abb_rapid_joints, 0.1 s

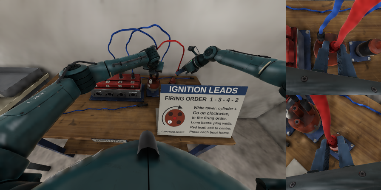R joints 90 40 -100 63 117 -47 -37, 668 -214 213, 41 48 -77, 77 -64 1, 16. L joints 82 3 -83 62 49 -64 50, 662 -51 220, 63 -15 -77, -25 -97 -2, 16. Torso joints 443. Base. Head 2 47. Camera 110 3 571, 69 3 -73, 4 -100 0
T_ROB_R: MoveAbsJ [90.4,39.9,-99.8,63.4,117.2,-47.3,-37.3], vmax, fine, tool0;
T_ROB_R: g_MoveTo 16.2;
T_ROB_L: MoveAbsJ [81.7,3.0,-83.4,62.1,49.2,-64.3,50.1], vmax, fine, tool0;
T_ROB_L: g_MoveTo 16.2;
Set_torso [443.2];
Set_base [0.0,0.0,0.0];
Set_head [2.2,46.5];

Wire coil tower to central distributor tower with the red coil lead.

T_ROB_R: MoveAbsJ [90.1,39.1,-99.9,62.7,117.0,-47.2,-37.1], vmax, fine, tool0;
T_ROB_R: g_MoveTo 0.3;
T_ROB_L: MoveAbsJ [81.7,2.4,-83.4,61.1,49.2,-64.0,49.7], vmax, fine, tool0;
T_ROB_L: g_MoveTo 0.3;
Set_base [0.0,0.2,0.0];
Set_head [2.3,46.5];
